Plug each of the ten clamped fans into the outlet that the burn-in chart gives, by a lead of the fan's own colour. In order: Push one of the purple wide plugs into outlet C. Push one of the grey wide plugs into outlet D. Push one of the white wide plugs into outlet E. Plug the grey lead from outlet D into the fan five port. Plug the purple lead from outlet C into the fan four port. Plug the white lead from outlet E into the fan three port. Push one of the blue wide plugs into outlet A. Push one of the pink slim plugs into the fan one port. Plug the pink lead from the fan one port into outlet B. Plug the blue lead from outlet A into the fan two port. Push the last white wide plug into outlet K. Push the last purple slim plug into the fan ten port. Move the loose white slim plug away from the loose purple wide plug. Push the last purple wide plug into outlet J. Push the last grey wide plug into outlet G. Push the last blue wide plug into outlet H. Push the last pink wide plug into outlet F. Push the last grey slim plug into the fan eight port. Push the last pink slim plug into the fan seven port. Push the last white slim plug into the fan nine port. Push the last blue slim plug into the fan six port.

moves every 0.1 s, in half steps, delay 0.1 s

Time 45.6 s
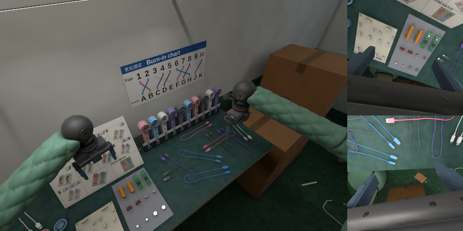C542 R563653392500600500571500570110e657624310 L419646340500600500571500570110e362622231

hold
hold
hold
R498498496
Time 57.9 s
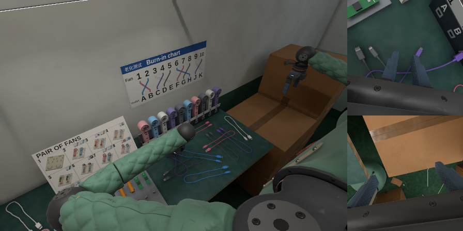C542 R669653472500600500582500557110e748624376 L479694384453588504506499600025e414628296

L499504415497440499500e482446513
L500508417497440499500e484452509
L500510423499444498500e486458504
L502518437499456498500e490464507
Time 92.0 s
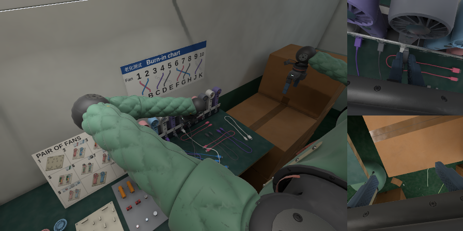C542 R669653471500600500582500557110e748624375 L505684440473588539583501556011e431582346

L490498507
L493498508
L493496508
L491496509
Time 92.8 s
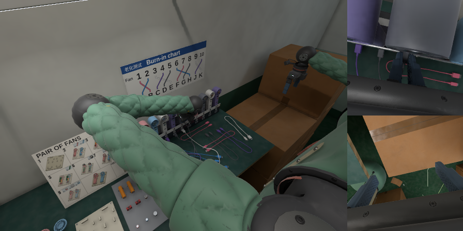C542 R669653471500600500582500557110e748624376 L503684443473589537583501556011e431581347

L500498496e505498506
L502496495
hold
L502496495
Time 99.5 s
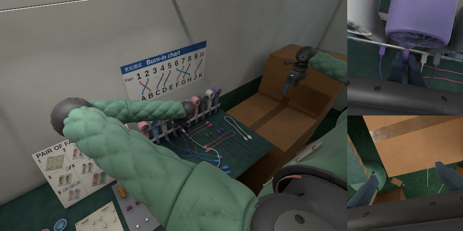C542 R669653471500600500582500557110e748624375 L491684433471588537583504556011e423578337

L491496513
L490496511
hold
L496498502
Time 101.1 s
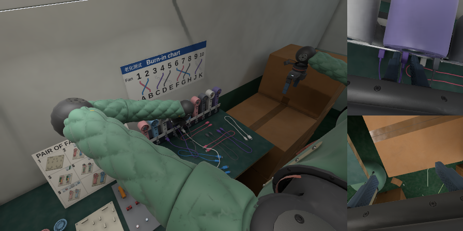C542 R669653472500600500582500557110e748624375 L491682434471588537583504556021e423577336

L525466449500484500500e506486508
L534476425500466500500
L537496408502454499500
L538510399502446499500
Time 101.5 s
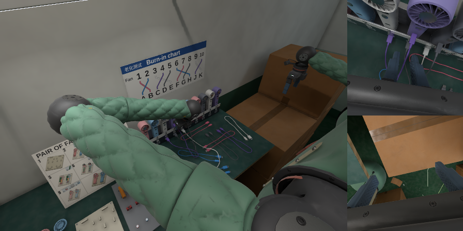C542 R670653471500600500582500557110e748624375 L497678419464588531569503572021e423577336

L538520395500440500500
L539522397500440500500
L541526398500440500500
L543528397502440499500
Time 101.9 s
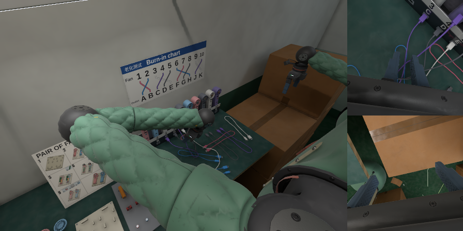C542 R669653472500600500582500557110e748624376 L506683397455588513531502595021e425589338

L541528398502440499500
L541528396500440500500e518548511
L541530398500442500500e523524522
L544532399501440502500e523512527
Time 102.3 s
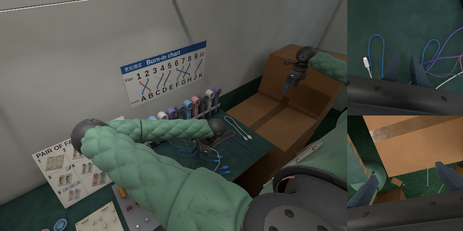C542 R669653471500600500582500557110e748624376 L515689375454588493487501599021e428600339

L542534404500444500500e515534509
L538536410500448500500e509556491
L523540439500466500500e507558486
L509536472500484500500
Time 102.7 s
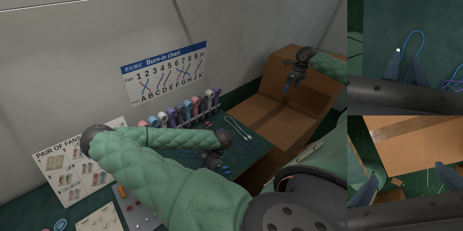C542 R669653471500600500582500557110e748624376 L522698358458588478453500588021e430609338

L504522489
hold
hold
L499498498
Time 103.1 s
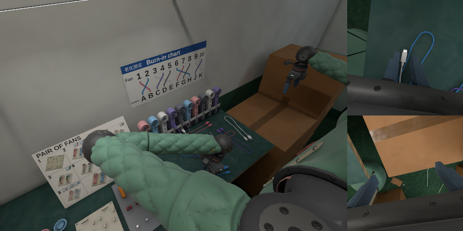C542 R669653472500600500582500557110e748624376 L523701357459588477451500587021e430612338

hold
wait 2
L497500497
hold
hold
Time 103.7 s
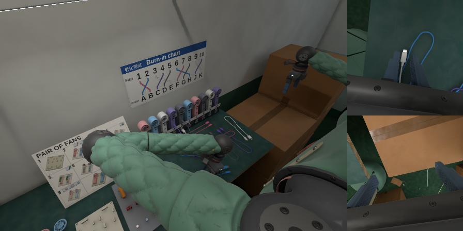C542 R669653471500600500582500557110e748624376 L522701357459588477451500587021e430612337

hold
L503512497500498500500
L504528498
L503534497
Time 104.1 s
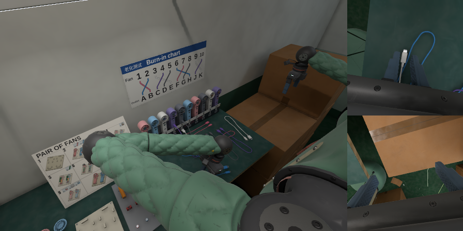C542 R669653471500600500582500557110e748624376 L523704357459588476450500587021e431614337

L501530497
L499518498
L499506498
hold
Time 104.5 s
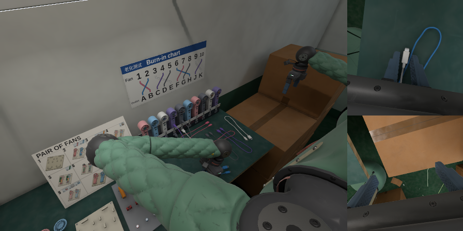C542 R669653471500600500582500557110e748624376 L523709357459588476450500587021e432617337

hold
L501498497500498500479
hold
hold
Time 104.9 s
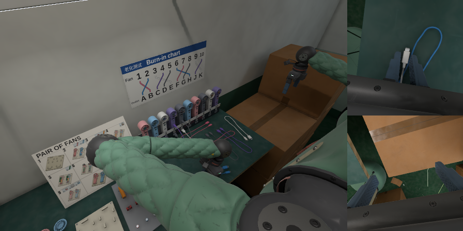C542 R669653471500600500582500557110e748624376 L523709357459588476450500586011e432617337

hold
hold
hold
hold
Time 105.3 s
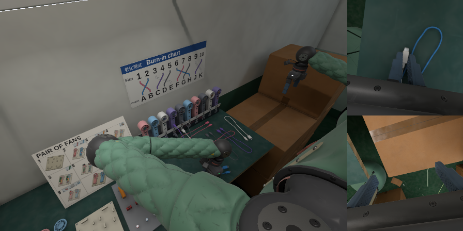C542 R669653471500600500582500557110e748624376 L523709357459588476450500586011e432617337

hold
hold
L498478496
L493456499502504499500
L468446501502518499500
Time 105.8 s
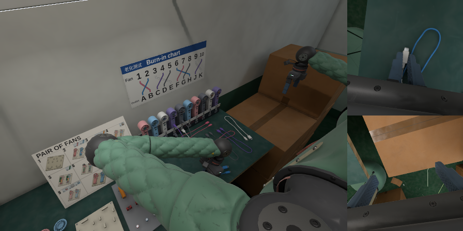C542 R669653472500600500582500557110e748624376 L522704357459588477451500587011e430614337

L435446503500532500500
L408452506500544500500
L394462509500554500500
L396470517500558500500
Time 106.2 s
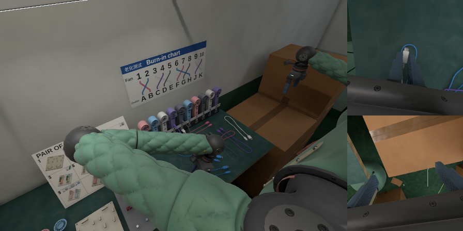C542 R669653471500600500582500557110e748624376 L505695359455589491480500598011e419596328

L407472531501558502500e461404458
L434472558501558502500
L458472587500558500500
L477474605500558500500
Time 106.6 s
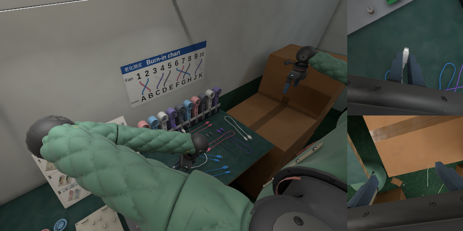C542 R669653471500600500582500557110e748624375 L489689372455588511524500597011e414578323

L487474611500558500500
L490476612500558500500e516448526
L491476610502556499500e518450525
L491478601502550499500
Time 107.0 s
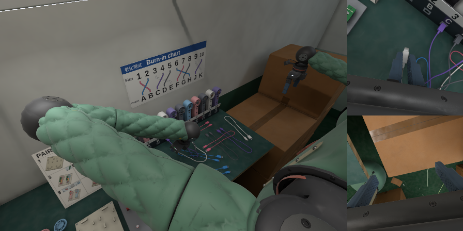C542 R669653472500600500582500557110e748624376 L487685396463588529562501579011e417566327

L489480597502544499500
L485486588502536499500e508488512
L480492577502528499500e497522499
L475500557500516500500e494532496
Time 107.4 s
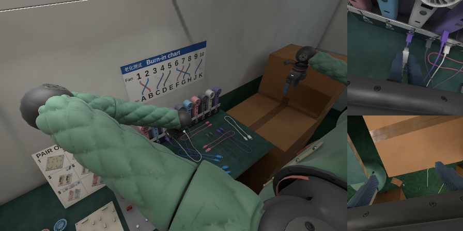C542 R669653472500600500582500557110e748624376 L484682416472588538581500558011e418563328

L475504538e500520504
L486502517
L495500504
hold
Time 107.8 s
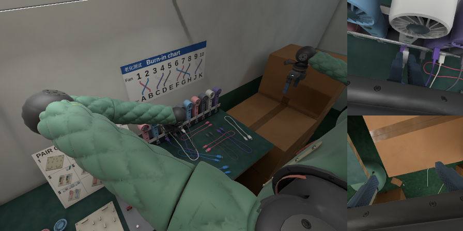C542 R669653471500600500582500557110e748624375 L481683422473588538583501556011e418566328

hold
hold
hold
L492498501501500497500
L486498504
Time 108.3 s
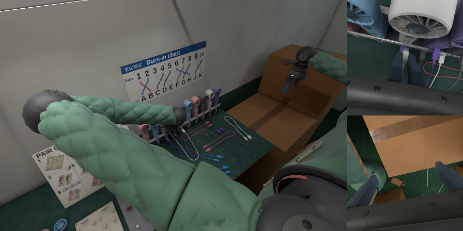C542 R669653471500600500582500557110e748624375 L481683422473588539583500556011e417566328

L487496506
L493496508502500499500
L494496507
L493498508
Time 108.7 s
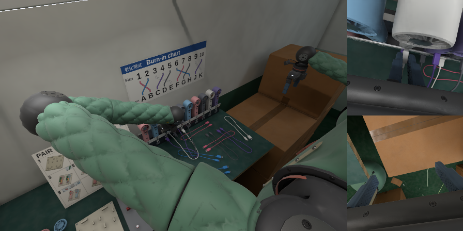C542 R669653471500600500582500557110e748624375 L478683424474588539583499556011e417566327

L490498511
L487498515
hold
hold
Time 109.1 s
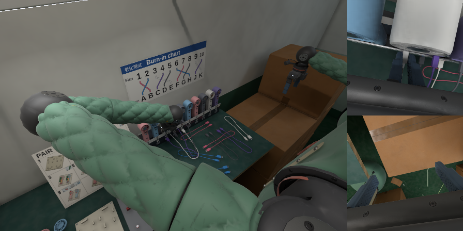C542 R670653471500600500582500557110e748624376 L477683426475589538583499556011e417566327

L496498502
L500498496
hold
hold
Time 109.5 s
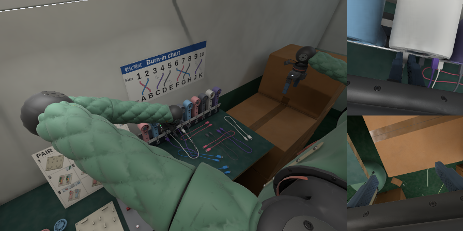C542 R669653472500600500582500557110e748624376 L477683425475588539583499556011e417566327

hold
hold
R498496496
R496496500503498501500
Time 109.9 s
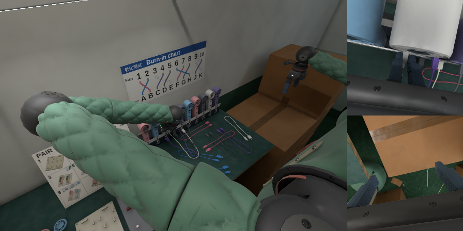C542 R669653471500600500582500557110e748624375 L477683425474588539583499556011e417566327

R492496501
R490496502505498502500
R487496506507496501500e493502514
R484496507507494501500e492504517
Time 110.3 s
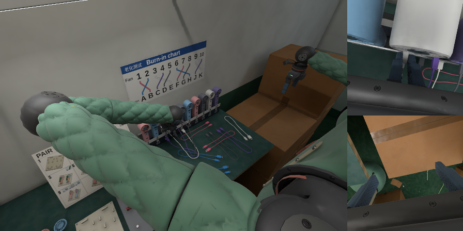C542 R668653473499600503581499559110e747625376 L477683425474588539583499556011e417566327

R480494509508494503500
R478494510511494504500
R475494512512492503500e492502517
R472492515512490503500e489504520
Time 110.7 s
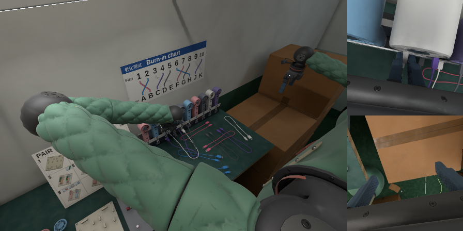C542 R663653475497600509578497562110e746626377 L477683425474588539583499556011e417566327

R468490517513490505500e488504521
R466490518516490506500e489504518
R463488519518488505500e488504521
R458486519520486504500e486508522
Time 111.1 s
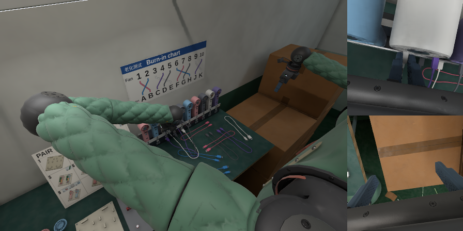C542 R656652480493598519573492568110e744629380 L477683425474588540583499556011e417566327

R454482521520486506500e484508523
R452480520520486506500e484508523
R449476523522486505500e483508525
R446474522524484504500e481508526
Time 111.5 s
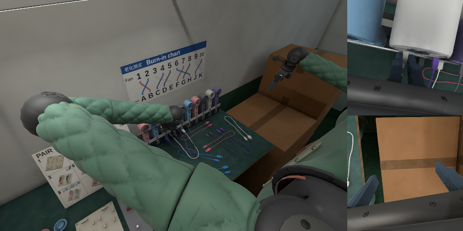C542 R646648485487594532566484573110e741631383 L477683425474588539583499556011e417566327

R445470523527482505500e481508526
R440466523527482507500e479508527
R438464524527484507500e478508530
R436460523529484506500e478506530
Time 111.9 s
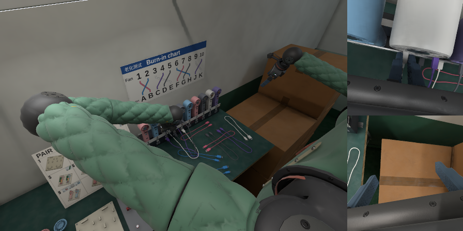C542 R634643491478586547557472577110e737634387 L477683425474588540583499556011e417566327

R432456524531482506500e476506533
R431452523533482505500e476504533
R430450521533484505500e475504536
R430446521534484507500e475502536
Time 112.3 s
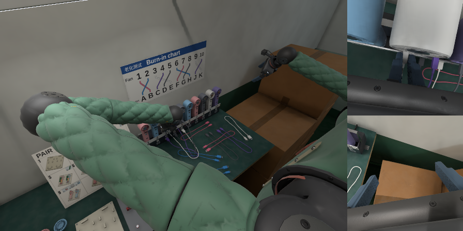C542 R619634497469572562549456575110e732635393 L477683425474588539583499556011e417566327

R429442519534484507500e475500536
R428440515534484507500e473498537
R424438512536482508500e473496537
R425436508536482508500e474496538
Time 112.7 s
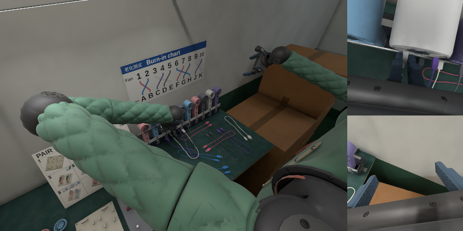C542 R604622502458554573542440568110e728634400 L477683425474588539583499556011e417566327

R427434503536482506500e474494538
R425432499536480506500e472492539
R422428494538480507500e472488539
R425430484538478507500e473490537
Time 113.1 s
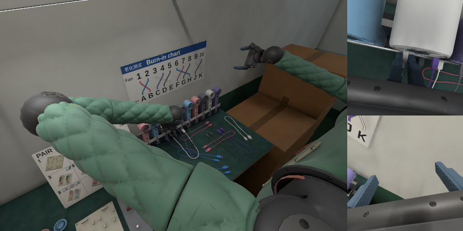C542 R587609504446532578536425556110e723631408 L477683425474588539583499556011e417566327

R423428476540476506500e472490535
R425430470539476504500e472488535
R426430463538476502500e473486537
R427434456538474502500e473484537
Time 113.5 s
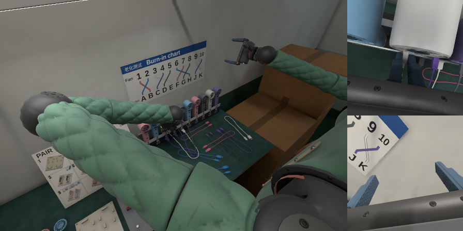C542 R571594499433508573531413538110e719628415 L477683425474588539583499556011e417566327

R431438450538474502500e474482534
R431440441540472501500e476480533
R435448435539472500500e475480531
R438454431539472498500e475480531
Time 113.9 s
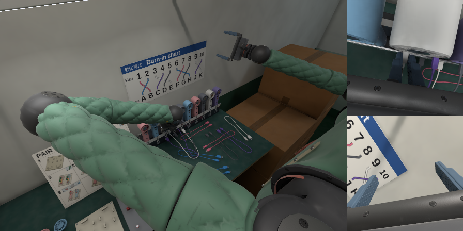C542 R556582489420488559526405517110e715623421 L477683425474588539583499556011e417566327

R439456424540470497500e477474532
R444466420540470495500e478474530
R449474418540468495500e480470529
R455482415539468493500e481472526
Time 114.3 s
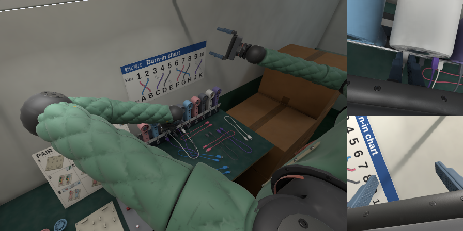C542 R543574473409477535522403493110e712617427 L477683425474588539583499556011e417566327

R460490413540468491500
R466496416537470490500
R471506417536470488500
R475514417536470488500e486472522
